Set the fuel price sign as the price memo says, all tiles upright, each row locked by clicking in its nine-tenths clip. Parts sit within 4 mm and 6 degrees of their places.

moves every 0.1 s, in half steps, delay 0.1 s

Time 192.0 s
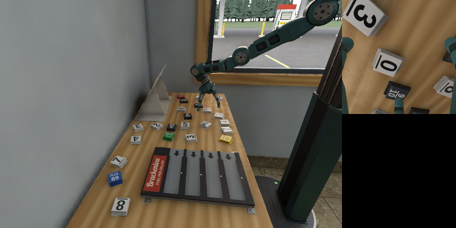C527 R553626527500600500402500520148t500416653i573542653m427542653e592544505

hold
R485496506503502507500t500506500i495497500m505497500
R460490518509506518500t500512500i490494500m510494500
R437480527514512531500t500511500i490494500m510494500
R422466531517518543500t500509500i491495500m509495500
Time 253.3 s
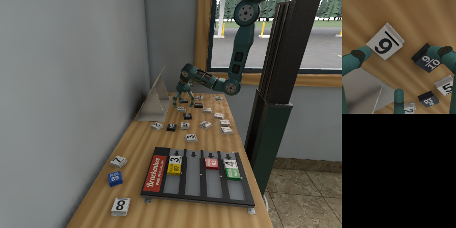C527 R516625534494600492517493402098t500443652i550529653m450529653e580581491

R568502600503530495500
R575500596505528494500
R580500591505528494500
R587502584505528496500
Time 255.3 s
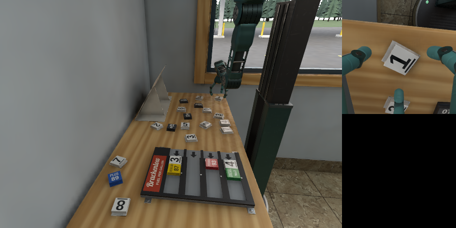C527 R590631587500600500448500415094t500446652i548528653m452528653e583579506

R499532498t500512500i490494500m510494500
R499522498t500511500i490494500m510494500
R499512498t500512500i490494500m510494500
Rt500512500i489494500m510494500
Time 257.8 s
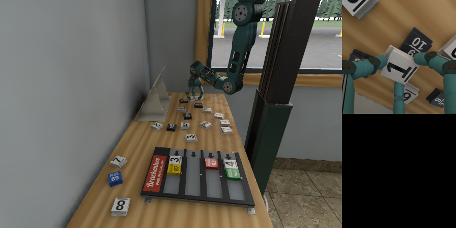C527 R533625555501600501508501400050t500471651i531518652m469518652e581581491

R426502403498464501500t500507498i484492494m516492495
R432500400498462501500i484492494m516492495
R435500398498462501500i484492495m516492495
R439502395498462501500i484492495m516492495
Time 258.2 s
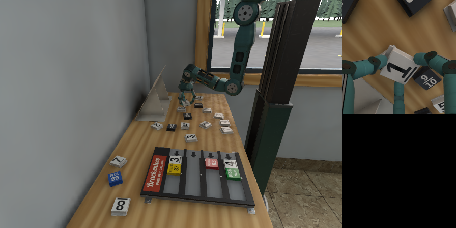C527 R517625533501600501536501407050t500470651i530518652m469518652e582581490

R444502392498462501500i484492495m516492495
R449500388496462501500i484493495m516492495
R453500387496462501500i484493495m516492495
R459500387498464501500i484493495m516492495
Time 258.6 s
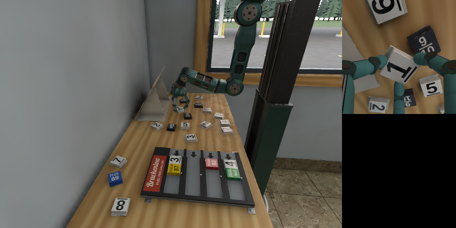C527 R506625510501600501561500421050t500470651i530518652m469518652e580581489

R464500383498464501500i484493495m516493495
R470500382498464501500i484493495m516493495
R476502380498466501500i483493495m517493495
R480502379498466501500i483493495m517493495
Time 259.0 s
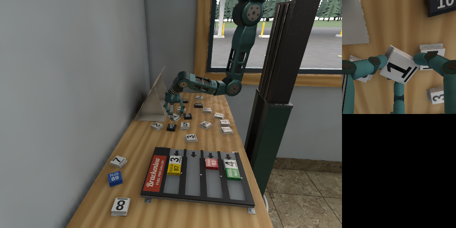C527 R499625487501600502578501437050t500470651i530518652m469518652e576581488

R488500378498466501500i483493495m517493495
R496500378498468501500i483493495m517493495
R503500380498468499500i483493495m517493495
R509500380498470499500i483493494m517493495
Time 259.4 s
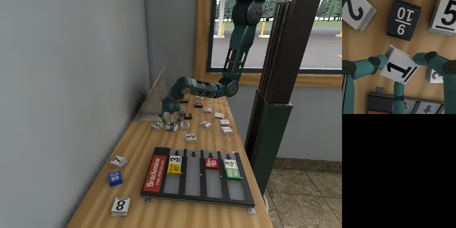C527 R497625461500600502591501459050t500470651i530518652m469518652e571580482

R516504380498470501500i483493494m517493495
R522508382498470501500i483493494m517493495
R523518405498476499500i483493495m517493495
R519528438498486499500i483493495m517493495
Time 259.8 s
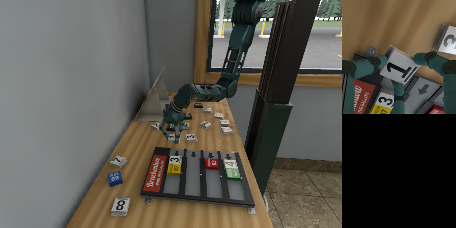C527 R500626434500600502598501481050t500470651i530518652m469518652e566578474

R510524470498492501500i483493495m517493495
R503510491i483493494m517493494
Ri483493494m517493495
Ri483493494m517493495
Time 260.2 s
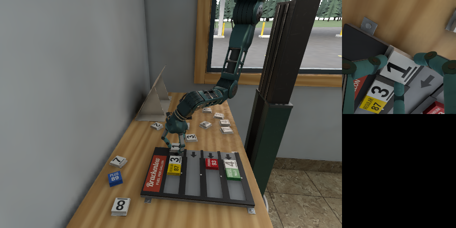C527 R503631426500600501599500489050t500470651i530518652m469518652e566577470

R500500500i483493495m517493495
R498506499499500498500i483493494m517493494
R498514499i483493494m517493494
R498516501499500498500i483494494m517493494
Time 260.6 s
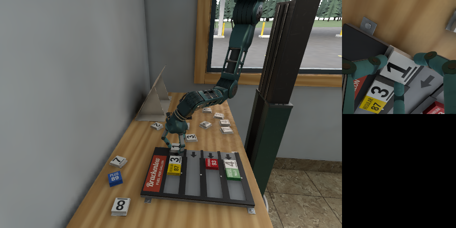C527 R503632426501600501599499488050t500470651i530518652m469518652e566577470

R501512502i483494495m517493495
R504508501i483494494m517494495
R508506500i483494494m517494495
R508506500i483494494m517494495
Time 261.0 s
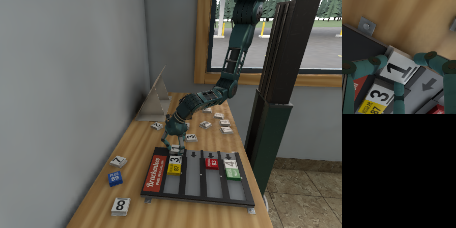C527 R503633425501600500599499488050t500471651i530518652m469518652e566577470

Ri483494495m517494495
Ri483494495m517494495
Ri483494495m517494495
R502500501502500499500t500507498i484495495m515494495
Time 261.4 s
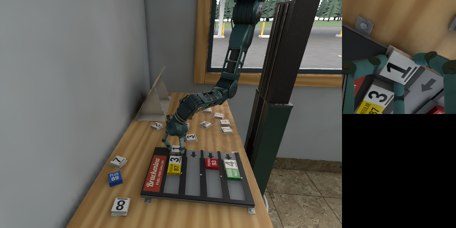C527 R503634425501600500599499488050t500470651i530518652m469518652e566577471

R502500499t500503499i493497498m507497498
R501500498t500499500i501500500m500500501
R501500496t500499500m499500500
R501500496t500498500i501501500m499501500
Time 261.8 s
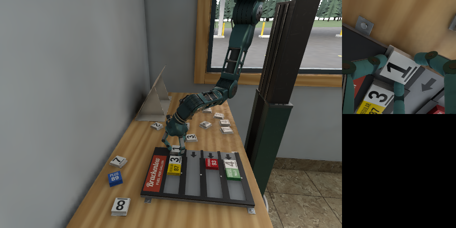C527 R503634425501600501599499488053t500469652i532518652m468518653e566577470

R499500496t500498500i501501500m498501500
R498500494t500496500i503502500m497502500
R495496497492500507500t500490501i506503500m494503500
R490492503478500517500i505503500m496502500
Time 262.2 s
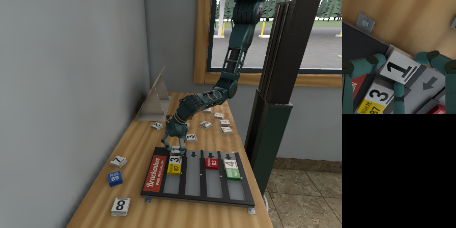C527 R503634424501600500599499488059t500466652i534520652m466520652e565577469

R489490497473500521500i502501500
R488490487474502518500
R487492464483502514500
R490498440494500506500
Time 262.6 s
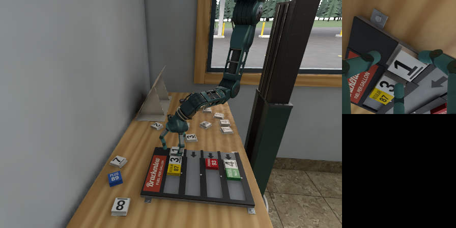C527 R500632420486597482598511487069t500458653i537522652m463521652e571579475

R488500428
R490502432i499499500
R495500456
R500498485498500501500
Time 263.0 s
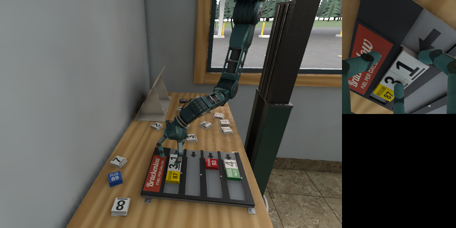C527 R498632407486597481598512487068t500458653i537521652m463521652e565576466

hold
hold
hold
hold
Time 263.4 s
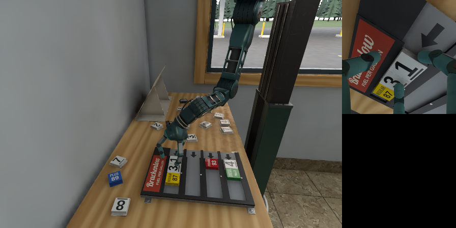C527 R498632407486597481598512487068t500458653i537521652m463521652e565576467

hold
R500502500
hold
hold
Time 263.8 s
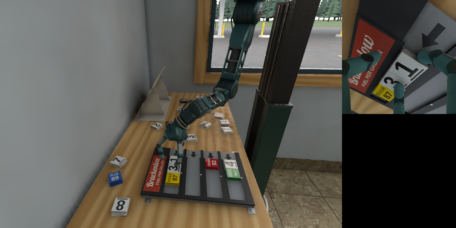C527 R498632407486597481598512487068t500458653i537521652m463521652e565576467

hold
R503478510499504498500t500499500i501501500
R506458527501510496500t500493500i506503500m495503500
R514460560502522493500t500488500i511506500m490506500
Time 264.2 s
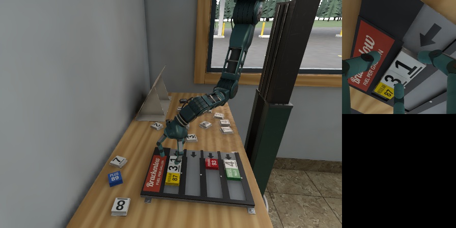C527 R498627409486597481598511483071t500456653i538522652m462522652e566576468

R523474589503534489500t500487500i512507500m488507500
R527492603503538489500t500491500
R527502607505540488500i504502500
R527506607505540488500
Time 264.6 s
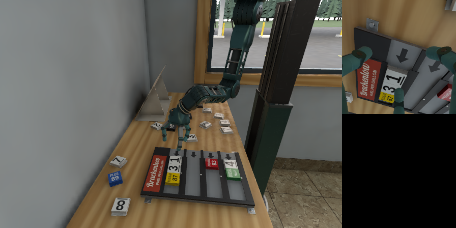C527 R503624428489598485592505461096t500444653i549528652m451528653e570579475

R527506607505540488500
R527506607507542488500
R527506607507542489500
R527506607508542491500
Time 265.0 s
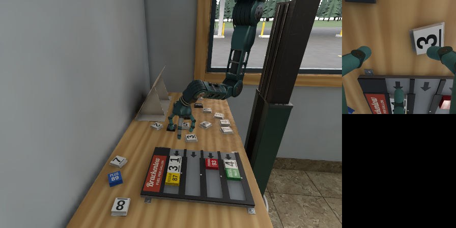C527 R510625455494600492573498431098t500443653i549529652m450529652e579581485

R527506607508540491500
R527508607508540491500
R525510603508540493500
R520518580507530496500
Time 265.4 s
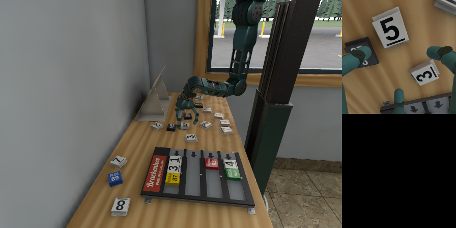C527 R516627478499600497549498413098t500443653i549529652m450529652e585581489

R513526550505520496500
R506520525
hold
R500500500502500499500
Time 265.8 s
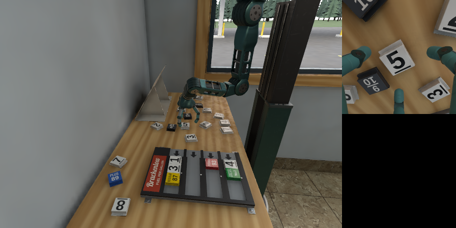C527 R518631485500600499541499409098t500443653i549529652m450529652e587581490

hold
hold
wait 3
R498498501
hold
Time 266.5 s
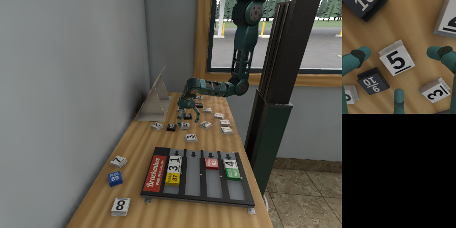C527 R518631485500600500541500409098t500443653i549529652m450529652e587581490

hold
hold
R502518499t500506500i495497500m505497500
R502534499t500511500i490494500m510494500
R500530500t500512500i490494500m510494500
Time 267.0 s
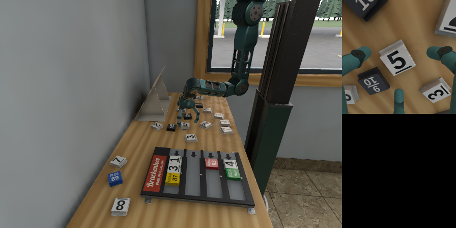C527 R518633485501600500540500409092t500446653i547527652m453527652e587581490

R500518500t500512500i490494500m510494500
R500510500t500512500i490494500m510494500
Rt500512500i490494500m510494500
Rt500513500i489494500m511494500
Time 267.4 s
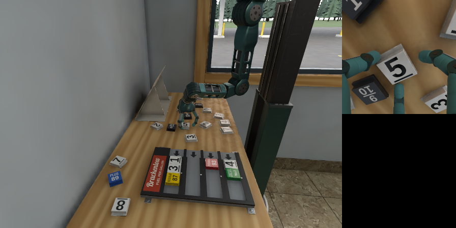C527 R518637485501600500540500409062t500462653i535520653m465520653e587581490

Rt500506500i489494500m504498500
Rt500503498i498499499m504498498
Rt500507497i495497497m511494496
Rt500512496i491495495m517490494
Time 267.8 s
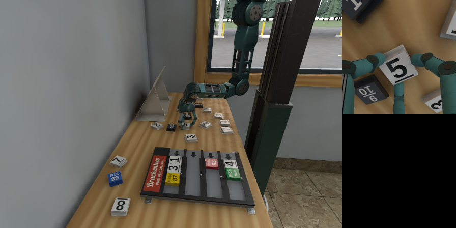C527 R518637485500600500540500409052t500466653i526515652m467519653e587581490

Rt500513496i489494495m518490494
R499496498i491495496
R498474494500496500500i491495497
R495452483500486500500t500513496
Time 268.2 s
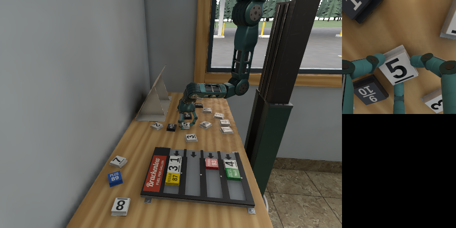C527 R518637485500600500540500409050t500466653i525514651m468519652e587581490

R488448454500464500500i492496497
R481456424500444500500
R476474407500432500500
R473492399500426500500
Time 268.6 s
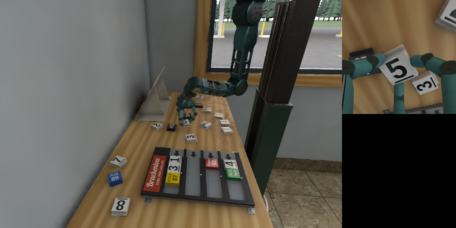C527 R515626472500600500568500426050t500466652i525514651m468519652e583581489

R475500397500424500500
R473500397498422501500
R473500399498422499500
R473502399498424499500
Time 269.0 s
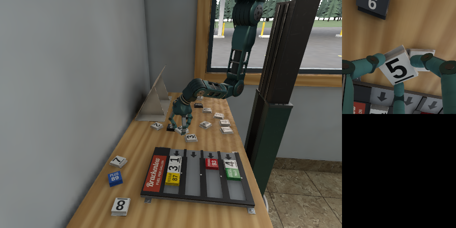C527 R509625453500600501595500469050t500466652i525514651m468519652e578581485

R473506399498424501500
R475510403496428501500
R482522426496446501500
R488530455498466501500i492497498m517489494
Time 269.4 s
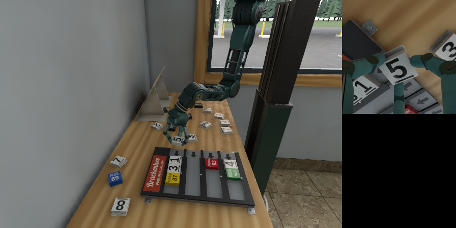C527 R504626431500600501597500525050t500466652i525514651m468519652e570579477

R494522481498484501500
Ri492497498m517489494
Ri491497498m517489494
Ri491497498m517489494
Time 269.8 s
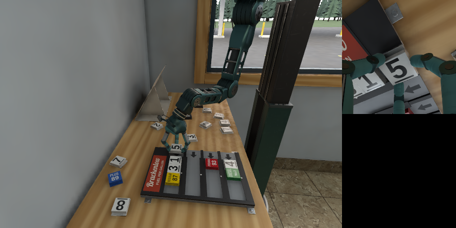C527 R502630424500600501591500541050t500466652i525514651m468518652e568578475

R500502500i491497497m517489494
R500510500498500499500i491497497m517489494
R500518500i491497497m517489494
R502516501498500501500i492497497m517488494
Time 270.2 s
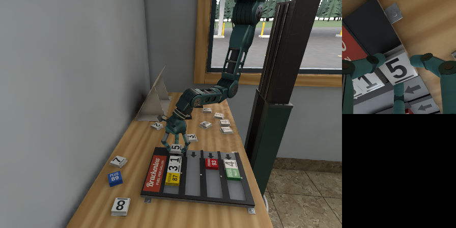C527 R502631424500600500592500540050t500466652i525514651m468519652e568578475

R504510501i492497497m517488494
R506508500i492497497m516489494
R508508500i492497498m516489494
Ri492497498m516488494
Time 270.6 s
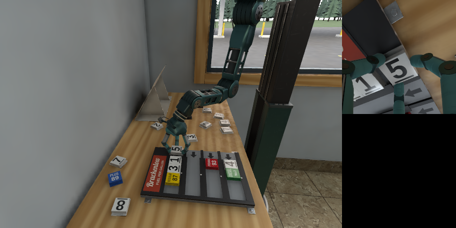C527 R503634425499600499592501540049t500466652i525514651m468518652e569579476

R504502499i492497497m516489494
Ri491497497m516489494
Ri491497497m516489494
Rt500510497i494498498m512491496
Rt500503499i498499499m504497499
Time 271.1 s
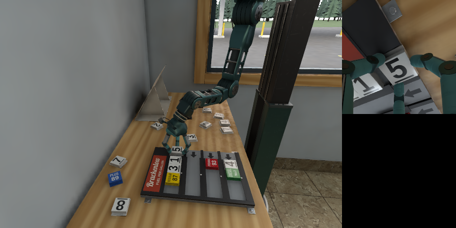C527 R503634424499600499592501540050t500466653i525515651m468518652e569579476

R501502498t500499500i501500500m499500500
R501502496t500499500i501501500m499501500
R501500496t500499500i502501500m498501500
R498500494t500498500i502501500m498501500
R498500492498500501500t500495500i506504500m495503500
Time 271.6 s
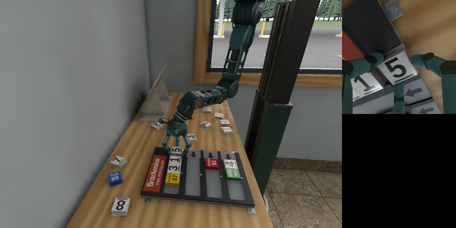C527 R503634424500600499592501540054t500463653i527515651m467519652e569579476

R499496482488500502500t500493500i508505501m493504501
R498492467480502502500t500495500i508504501
R494492454484502501500t500498500m499501500
R492498446m502499500
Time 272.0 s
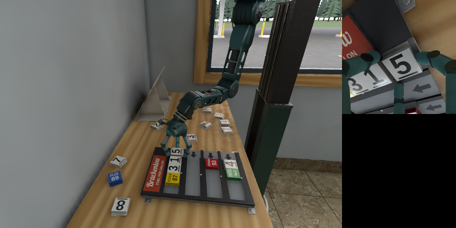C527 R503633418499599489592505539069t500457653i535520652m460523653e569579476

R492500446m503498500
R494500452
R497500470
R500500485
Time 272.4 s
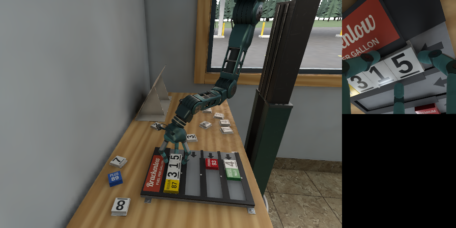C527 R501633407499599488592506539068t500457653i537521653m463521653e564576468

hold
hold
hold
hold
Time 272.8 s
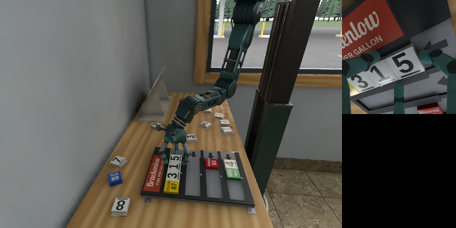C527 R501633406499599488592506539069t500457653i538522653m463521653e564576468

R495478512500508500500t500495500i504502500m495503500
R489458531501518498500t500489500i510506500m490506500
R480462563503536495500t500486500i513507500m488507500
R469476591502554493500i509505500
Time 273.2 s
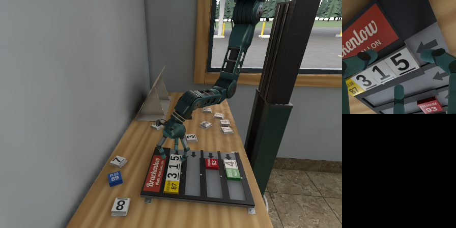C527 R498627413499599489597504525088t500447653i546526653m455526653e564576470

R465490603504560493500
R461500606506562494500
R461504606506562494500
R463504605505562494500
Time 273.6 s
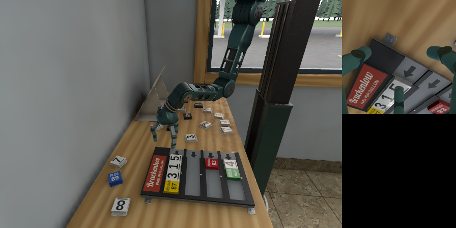C527 R490626437499600492598499479097t500443653i550529653m451528653e562577474

R463504605507564496500
R464504607507562496500
R462502608507562496500
R461502606505562496500
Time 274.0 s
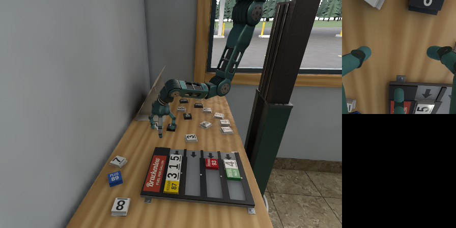C527 R482626460500600495577497436097t500443653i550529653m451528653e556576477

R463504603506562498500
R466508600508560498500
R474516579506546498500
R482524551504530501500
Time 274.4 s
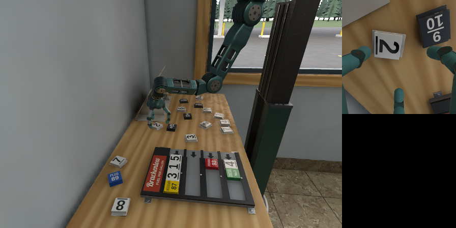C527 R475628481500600498543498410097t500443653i550529653m451528653e547572481

R491516526502514501500
R497504505
R502500499502500499500
hold
